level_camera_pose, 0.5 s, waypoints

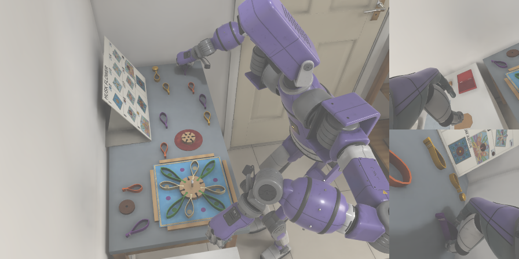R -59 1092 1450, -4 84 54, -100 0 -8, 17, tips 15 24 124, 15 68 126, 6 43 74, -10 40 66. L 69 885 422, 0 100 -1, 90 0 43, 20, tips 15 -22 124, 15 -71 125, 7 -43 74, -10 -40 66. Base. Camera 1106, 0 74 68, 100 1 0
R485773613496584554400500492017t500500500i500500500m500500500r500500500 L517721356500600499590500543020t500500500i500500500m500500500r500500500 B500500500

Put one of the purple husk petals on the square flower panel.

R485767612496584554400500494000t501510498i501491498m500500495r500500495
